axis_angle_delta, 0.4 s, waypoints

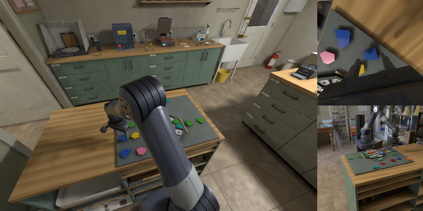R 499 214 910, 0 0 -100, 62 78 0, 59. Base. Camera 21 130 1532, 72 -22 -66, -29 -96 0

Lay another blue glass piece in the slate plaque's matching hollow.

position: 0.1 -0.2 -2.8
base: 0.0 0.0 0.0
